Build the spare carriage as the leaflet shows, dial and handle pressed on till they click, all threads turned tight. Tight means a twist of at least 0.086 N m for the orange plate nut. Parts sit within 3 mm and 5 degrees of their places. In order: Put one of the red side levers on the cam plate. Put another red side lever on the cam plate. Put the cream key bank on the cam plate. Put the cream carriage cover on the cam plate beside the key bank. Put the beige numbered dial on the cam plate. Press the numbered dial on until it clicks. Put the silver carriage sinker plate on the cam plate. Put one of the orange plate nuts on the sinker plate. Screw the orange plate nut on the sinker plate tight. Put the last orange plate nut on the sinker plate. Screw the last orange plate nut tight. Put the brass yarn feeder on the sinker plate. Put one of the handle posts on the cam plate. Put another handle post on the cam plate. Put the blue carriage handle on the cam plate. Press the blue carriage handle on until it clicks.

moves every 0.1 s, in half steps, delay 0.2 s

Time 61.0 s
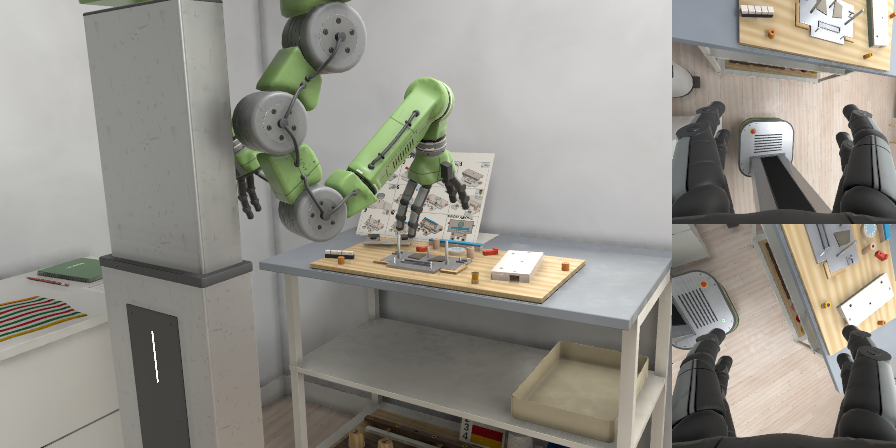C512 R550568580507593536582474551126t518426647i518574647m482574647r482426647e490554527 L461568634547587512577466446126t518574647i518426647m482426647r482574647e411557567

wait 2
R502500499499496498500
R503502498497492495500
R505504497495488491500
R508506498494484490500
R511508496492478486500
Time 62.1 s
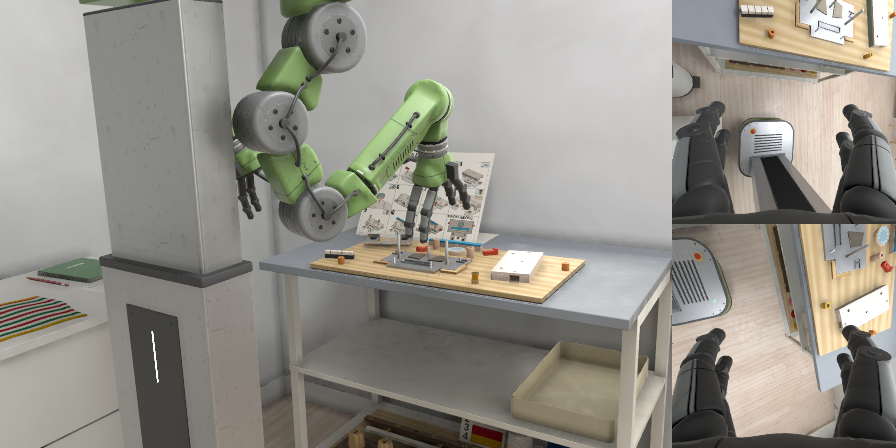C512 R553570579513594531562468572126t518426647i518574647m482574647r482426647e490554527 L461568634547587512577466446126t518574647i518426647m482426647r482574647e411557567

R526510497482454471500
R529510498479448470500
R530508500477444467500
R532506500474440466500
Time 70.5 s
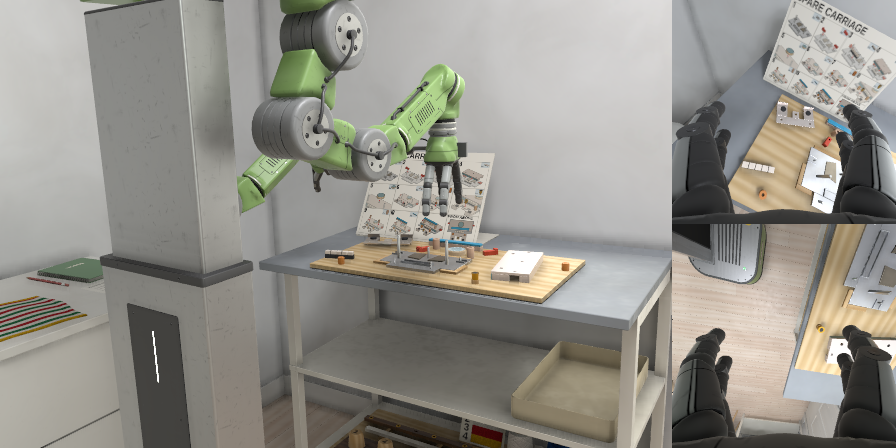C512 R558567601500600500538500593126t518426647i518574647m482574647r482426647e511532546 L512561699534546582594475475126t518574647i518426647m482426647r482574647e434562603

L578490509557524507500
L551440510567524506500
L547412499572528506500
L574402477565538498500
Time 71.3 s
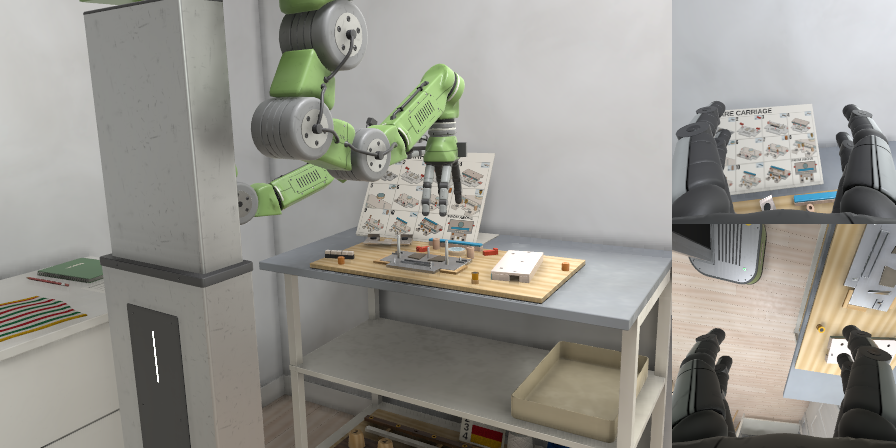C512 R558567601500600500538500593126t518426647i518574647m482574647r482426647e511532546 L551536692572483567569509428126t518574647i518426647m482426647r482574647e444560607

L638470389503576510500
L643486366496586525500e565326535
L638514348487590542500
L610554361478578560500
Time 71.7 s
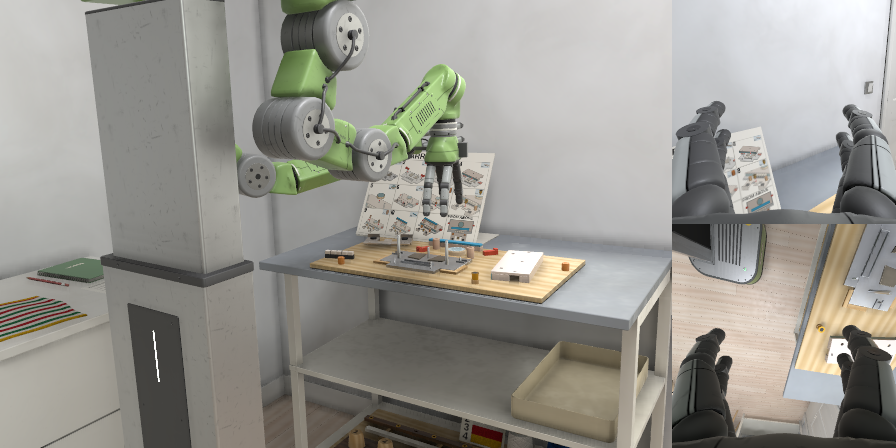C512 R558567601500600500538500593126t518426647i518574647m482574647r482426647e511532546 L578530675593483532534514407126t518574647i518426647m482426647r482574647e453541612

L568572400478556567500
R499500498 L530574442480532564500
L507568467484518562500
L490562483486508561500
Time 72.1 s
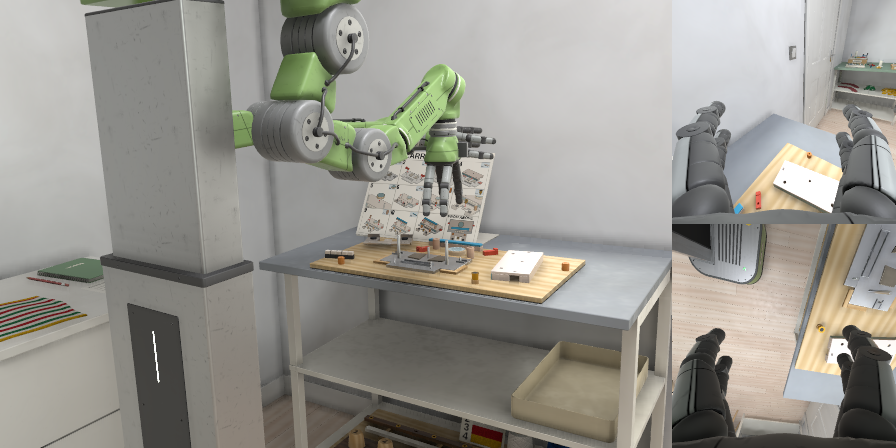C512 R558567601500600500538500593126t518426647i518574647m482574647r482426647e511532546 L592546655596529496494505400126t518574647i518426647m482426647r482574647e465517618

L476556495487500560500
L469548506492494555500
L464538513494488551500
L460530518497486548500
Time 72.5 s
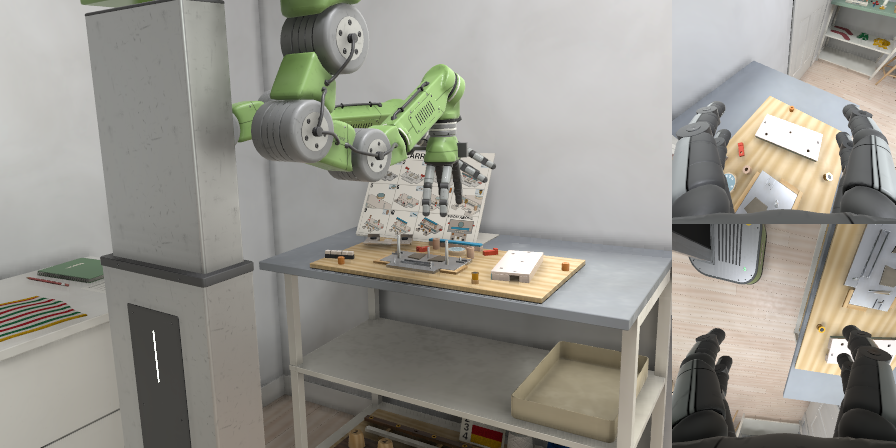C512 R558567601500600500538500593126t518426647i518574647m482574647r482426647e511532546 L588558654579561493494496400126t518574647i518426647m482426647r482574647e471511620

L456522520499484544500
L457514522501482538500
L461506520502484533500
L464502518503486526500
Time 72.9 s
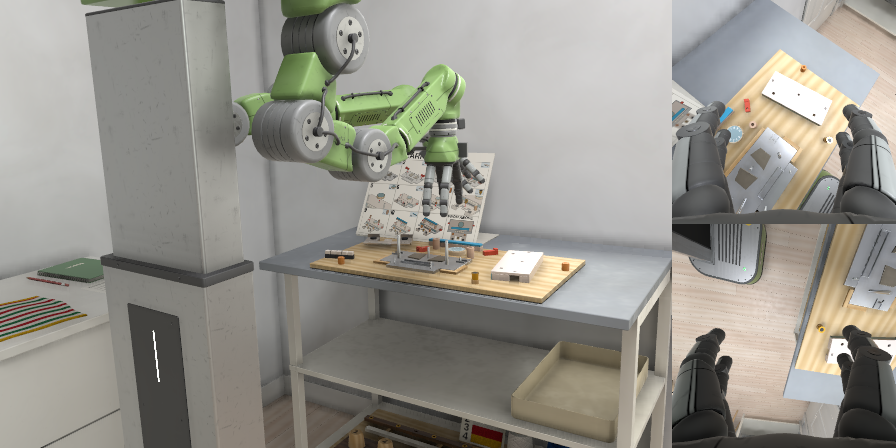C512 R558567601500600500538500593126t518426647i518574647m482574647r482426647e511532546 L578565659554584501509495401126t518574647i518426647m482426647r482574647e476507621

L470500517504488520500
L477498513504490516500
L483498507501494511500
L490498503500496504500
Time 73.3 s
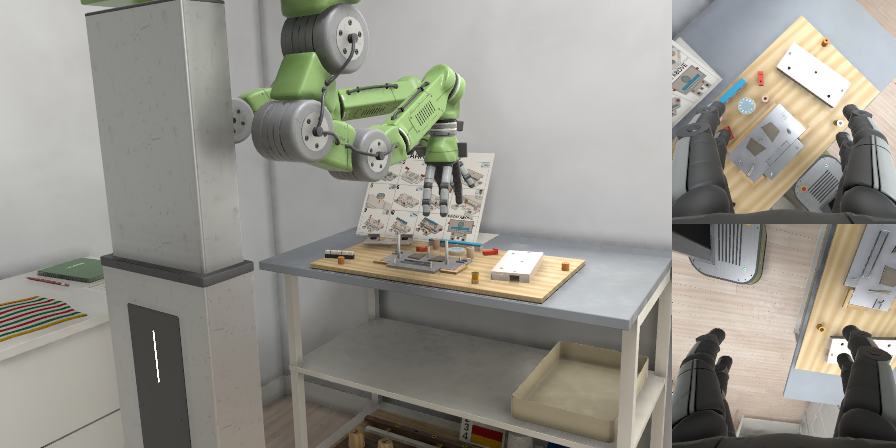C512 R558567601500600500538500593126t518426647i518574647m482574647r482426647e511532546 L572565663541591507518500402126t518574647i518426647m482426647r482574647e478504622

hold
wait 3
L495498498
L495496498
L495496498
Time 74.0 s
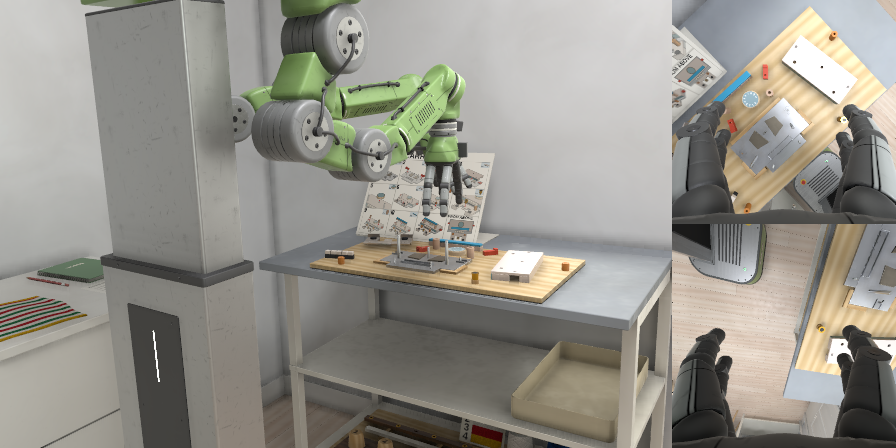C512 R558567601500600500538500593126t518426647i518574647m482574647r482426647e511532546 L572565663540591507519500402126t518574647i518426647m482426647r482574647e478504622

hold
hold
hold
R497508499t500505500i500495500m500495500r500505500e502498503 L497508499t500495500i500505500m500505500r500495500e501514502
R497518499t500511500i500490500m500490500r500510500e500498500 L497518499t500489500i500511500m500511500r500489500e501524502
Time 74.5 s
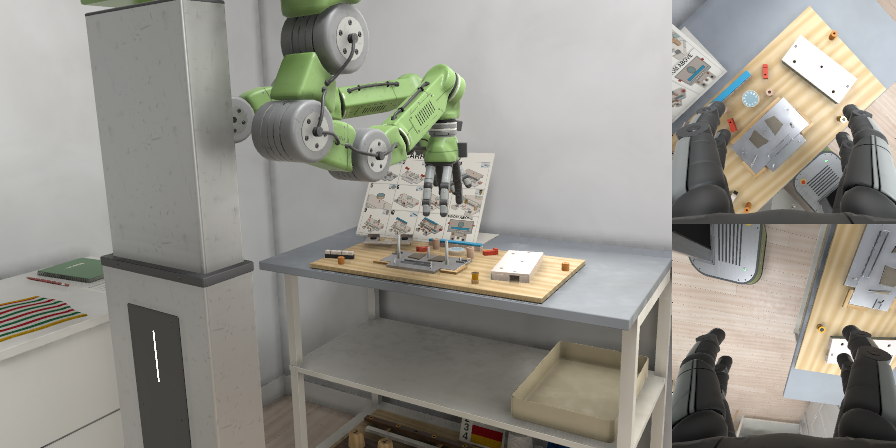C512 R558567601500600500538500593126t518426647i518574647m482574647r482426647e511532546 L571565663540591507519500402126t518574647i518426647m482426647r482574647e478504622

R497522499t500512500i500488500m500488500r500512500e499498498 L496524497t500488500i500512500m500512500r500488500e501524502
R497520499t500510500i500489500m500489500r500511500e499498498 L497518499t500490500i500511500m500511500r500489500e501518502
R496512497t500507500i500489500m500489500r500511500 L495512498t500493500i500511500m500511500r500489500
Rt500505500i500489500m500489500r500511500 Lt500495500i500511500m500511500r500489500
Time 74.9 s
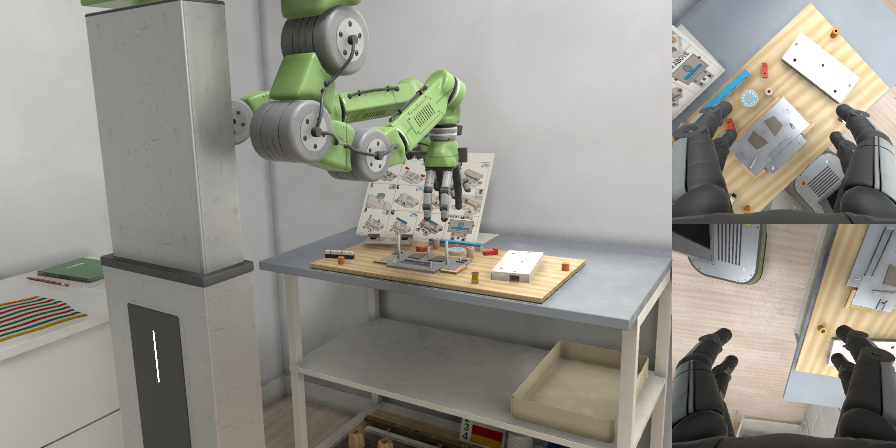C512 R558571601500600499538501593107t518439647i518561647m482561647r482439647e510532545 L571569663540591507519500402106t518561647i518439647m482439647r482561647e478509622

Rt500505500i500489500m500489500r500511500 L497498499t500495500i500511500m500511500r500489500
R497498499t500506500i500489500m500489500r500511500 Lt500494500i500511500m500511500r500489500
Rt500507500i500489500m500489500r500511500 Lt500493500i500511500m500511500r500489500
Rt500508500i500489500m500489500r500511500 Lt500492500i500511500m500511500r500489500
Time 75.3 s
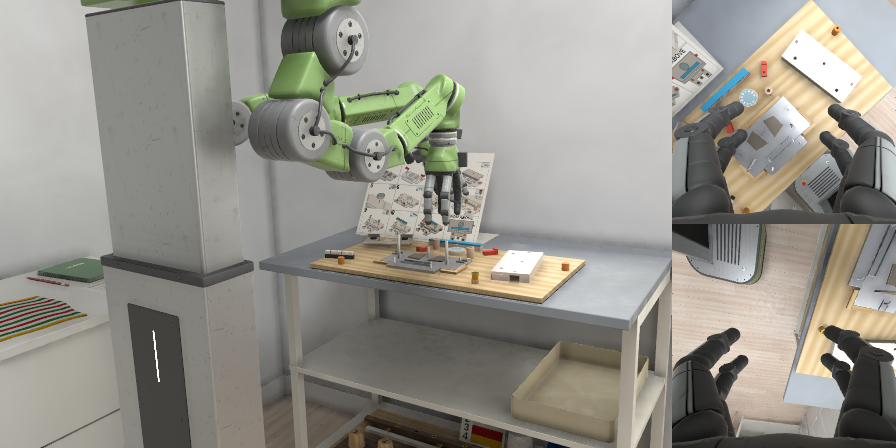C512 R558572600500600500538500593087t518445647i518549647m482549647r482451647e509532545 L571569663540591507519500402087t518555647i518451647m482451647r482549647e478509622

Rt500508500i500489500m500489500r500511500 Lt500491500i500512500m500512500r500488500
Rt500509500i500488500m500488500r500512500 Lt500491500i500512500m500512500r500488500
Rt500509500i500488500m500488500r500512500 Lt500491500i500512500m500512500r500488500
Rt500509500i500488500m500488500r500512500 Lt500491500i500512500m500512500r500488500
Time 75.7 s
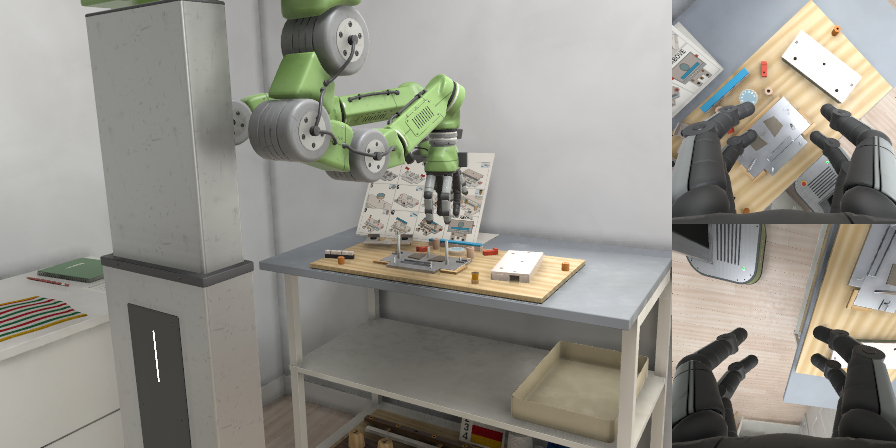C512 R558572601500600500538500593068t518454647i518538647m482538647r482462647e509532545 L571570663540591507519500402067t518546647i518463647m482463647r482537647e478509622

Rt500511500i500488500m500488500r500512500 Lt500488500i500512500m500512500r500488500
Rt500512500i500494500m500494500r500506500 Lt500488500i500506500m500506500r500494500
Rt500513500i500495500m500495500r500505500 Lt500487500i500505500m500505500r500495500
Rt500507499i500496499m500496499r500504499 Lt500497499i500505499m500505499r500495499
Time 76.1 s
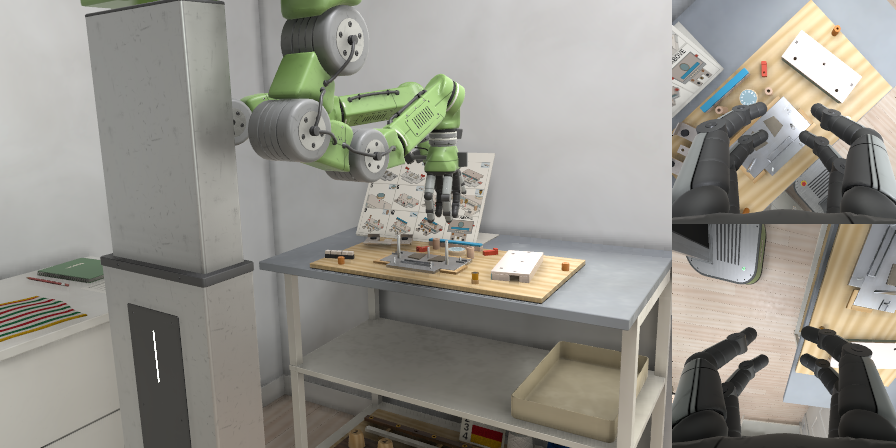C512 R558572600500600500538500593042t518466647i518524647m482524647r482476647e509532545 L571570663540591507519500402041t518533647i518476647m482476647r482524647e478509622

Rt500514496i500477492m500477492r500523492 Lt500486495i500523491m500523491r500477491
Rt500504500i500499500m500499500r500501500 Lt500496500i500501500m500501500r500499500 B501499500
Rt500509498i500489496m500489496r500511496 Lt500489497i500512495m500512495r500488495 B508495501
Rt500498502i500511503m500511503r500489503 Lt500502502i500488504m500488504r500511504 B519489502
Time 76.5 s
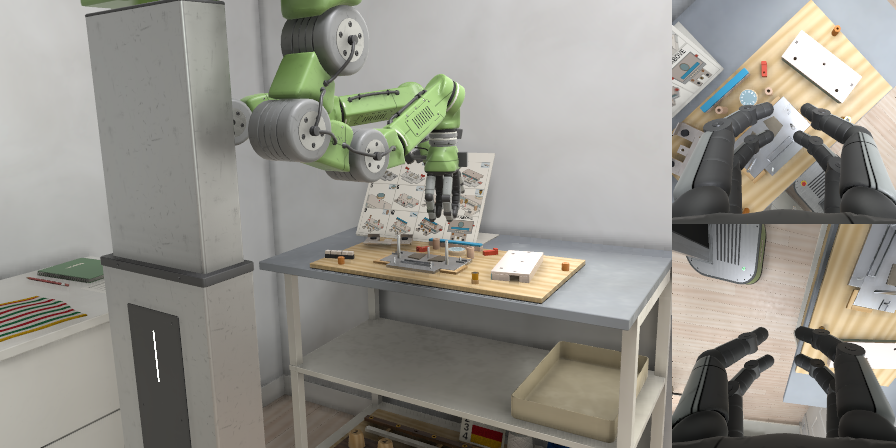C512 R558572601500600500538500593016t518480645i518512644m482512644r482488644e510532545 L571570663540591507519500402016t518521645i518489644m482489644r482511644e478509622

Li500492502m500492502r500508502 B530483504
B538478505
L509508504 B544475505
B546473505
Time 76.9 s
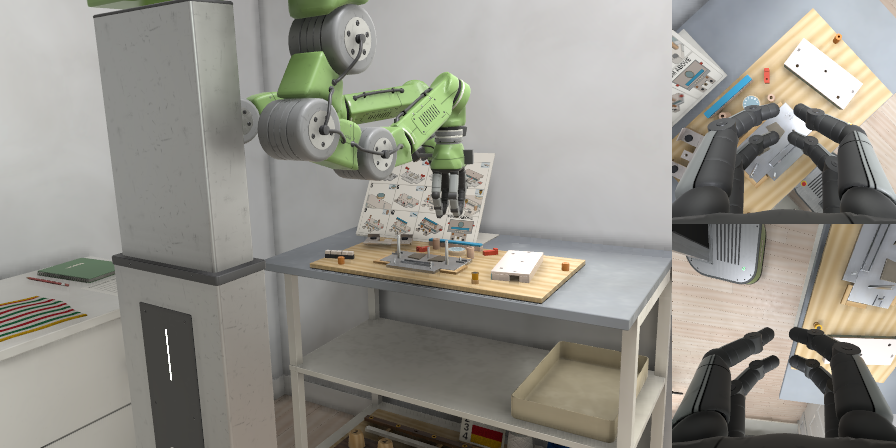C512 R568571607500600500537500593023t518480647i518519646m482519646r482481646e522532551 L581569669540591508520500402022t518520646i518482646m482482646r482518646e489509628

B544474505
B539478505
B531483504
B520489502
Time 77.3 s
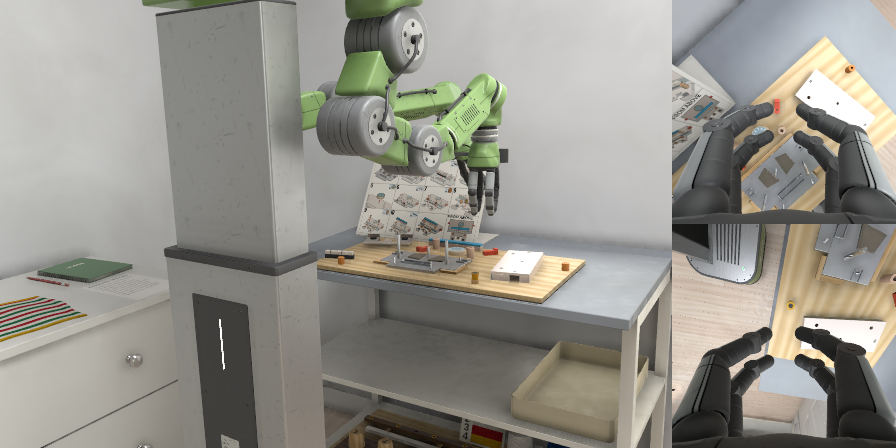C512 R588572617499600500535501594025t518480647i518520646m482520646r482480646e542532561 L600570680539592508521500402024t518521646i518480646m482480646r482520646e508509637

B509495501
hold
hold
hold
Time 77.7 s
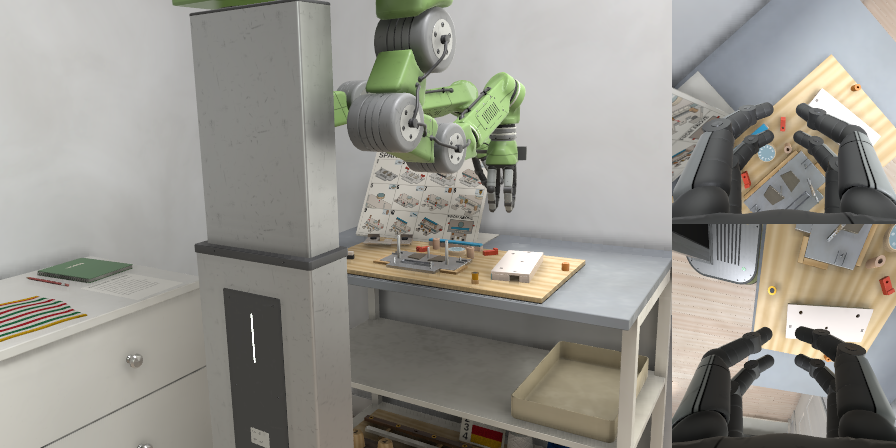C512 R594572621499600500535501594025t518480647i518520646m482520646r482480646e547532563 L606570684539592509522500402024t518521646i518480646m482480646r482520646e513510639

hold
hold
hold
hold
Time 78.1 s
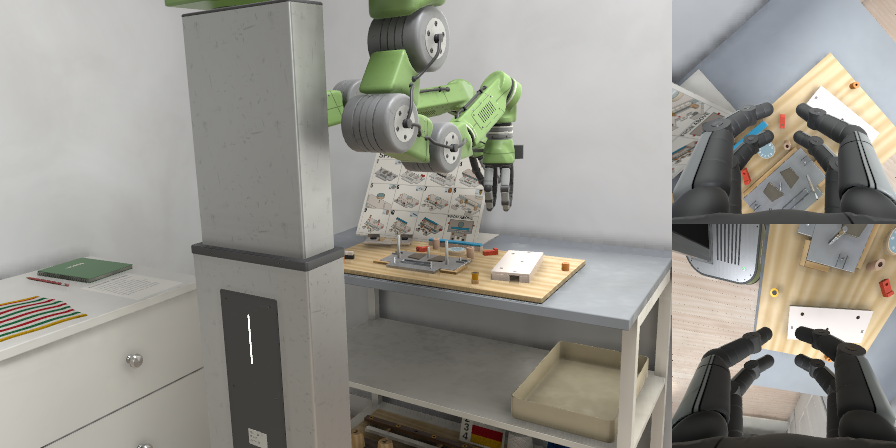C512 R593572621500600500535500594025t518480647i518520646m482520646r482480646e547532564 L605569683540591509522500402024t518521646i518480646m482480646r482520646e513509640

hold
hold
L495498498
R498508501e502510503 L497508499e504508503
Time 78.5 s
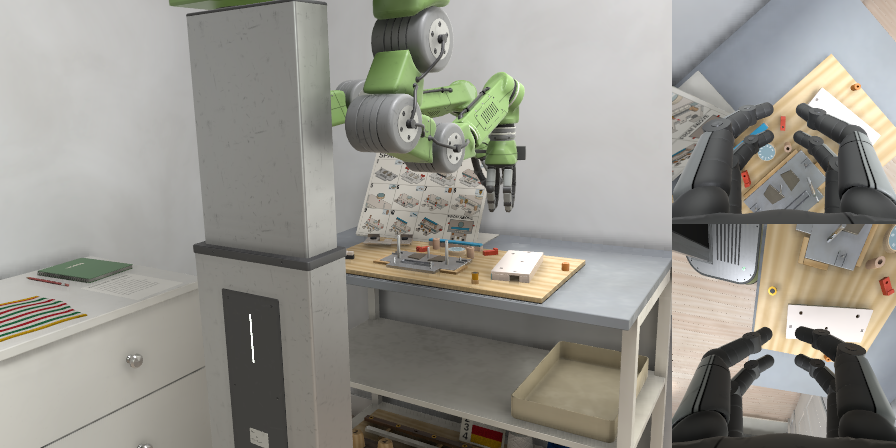C512 R594572621500600500535500594025t518480647i518520646m482520646r482480646e547532564 L605570684540591509522500402024t518521646i518480646m482480646r482520646e513509640

R500524500e502526503 L498524501e504522503
R500540500e501540502 L498540501e502538503
R497548499e501546502 L498546501e501546502
R497548499e501548502 L497546499e501548502
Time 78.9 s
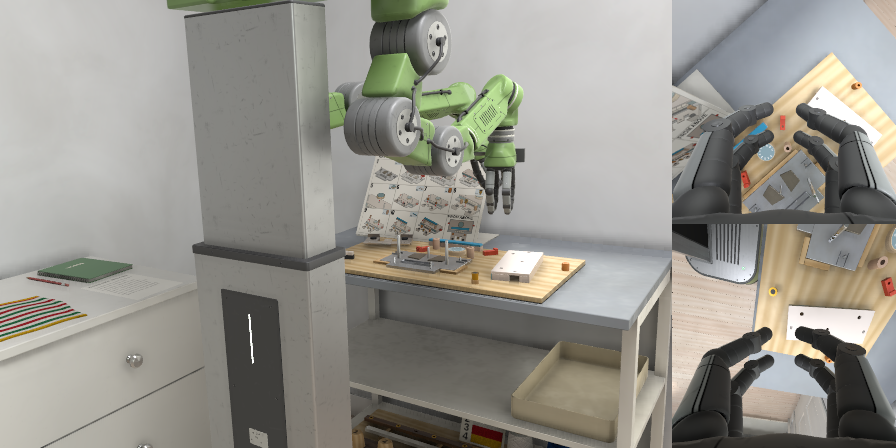C512 R594576621500600500535500594025t518480647i518520646m482520646r482480646e547537564 L605574684540591509522500402024t518521646i518480646m482480646r482520646e513514640

R496542500e501546502 L496542497e501544502
R497528499e502534503 L496530497e501536502
R497512499
hold
